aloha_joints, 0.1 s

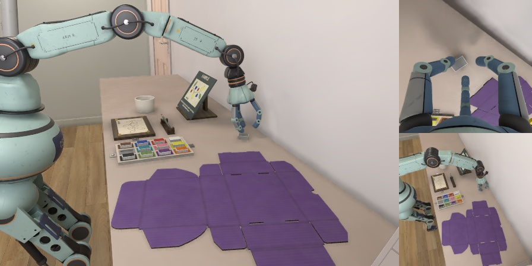R joints 12 62 45 -4 52 80, 709 -170 50, 22 -12 -97, -1 -99 12, 45, tips 0 -31 147, 26 16 147, -27 15 147. Torso joints 278. Base. Camera 237 -1127 418, 28 89 -35, 96 -30 0
[0.203, 1.075, 0.790, -0.066, 0.906, 1.404, 0.32, 0.000, -0.031, 0.147, 0.026, 0.016, 0.147, -0.027, 0.015, 0.147, 0.278, 0.000, 0.000, 0.000]

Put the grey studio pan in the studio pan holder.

[0.203, 1.079, 0.790, -0.066, 0.901, 1.404, 0.32, 0.000, -0.031, 0.147, 0.026, 0.016, 0.147, -0.027, 0.015, 0.147, 0.278, 0.000, 0.000, 0.000]
